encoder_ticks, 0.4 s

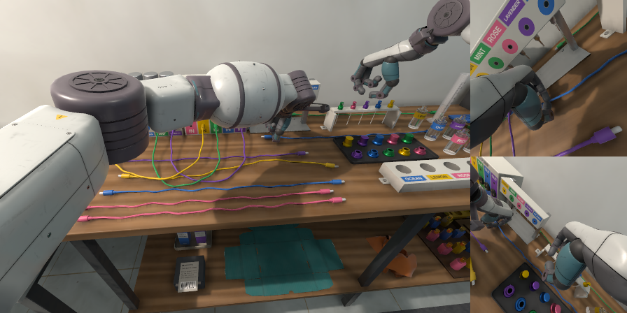R joints 130 63 -83 79 92 -64 -3, 874 -470 979, 0 1 -100, 94 33 0, 5, tips 24 40 133, 27 76 135, 9 54 93. L joints 126 -1 -100 63 57 -74 68, 917 -200 808, 0 16 -99, -100 1 0, 0, tips 24 -48 134, 27 -68 135, 9 -55 90. Torso joints 286. Base. Head -5 38. Camera 263 -8 1247, 78 -6 -62, -8 -100 0
3530,2762,1104,2952,3098,1317,2015,5,24,40,133,27,76,135,9,54,93,3486,2033,915,2762,2695,1206,2825,0,24,-48,134,27,-68,135,9,-55,90,286,0,0,2048,1996,2482

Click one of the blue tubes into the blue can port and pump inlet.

3517,2755,1093,2982,3054,1338,2086,5,24,40,133,26,77,135,9,54,93,3521,2133,954,2901,2702,1159,2813,0,25,-53,131,28,-64,134,9,-54,89,286,0,0,2048,1996,2482
